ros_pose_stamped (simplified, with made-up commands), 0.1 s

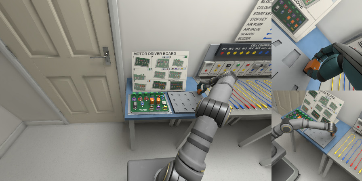R 541 -349 53, 0 0 -100, 100 -3 0, 22, tips 13 23 104, 20 57 105, 5 57 104. Base. Camera 23 153 549, 74 -5 -67, -6 -100 0
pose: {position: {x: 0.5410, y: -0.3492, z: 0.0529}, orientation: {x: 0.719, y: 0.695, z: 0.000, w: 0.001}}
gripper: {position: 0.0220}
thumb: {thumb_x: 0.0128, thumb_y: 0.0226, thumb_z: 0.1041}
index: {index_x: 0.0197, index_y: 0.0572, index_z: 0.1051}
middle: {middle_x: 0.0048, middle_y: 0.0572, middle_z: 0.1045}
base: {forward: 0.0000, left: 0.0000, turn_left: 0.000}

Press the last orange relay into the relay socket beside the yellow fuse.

pose: {position: {x: 0.5349, y: -0.3251, z: 0.0809}, orientation: {x: 0.719, y: 0.695, z: 0.000, w: 0.002}}
gripper: {position: 0.0073}
thumb: {thumb_x: 0.0160, thumb_y: 0.0487, thumb_z: 0.0934}
index: {index_x: 0.0179, index_y: 0.0415, index_z: 0.1002}
middle: {middle_x: 0.0044, middle_y: 0.0434, middle_z: 0.0986}
base: {forward: 0.0001, left: 0.0001, turn_left: 0.000}
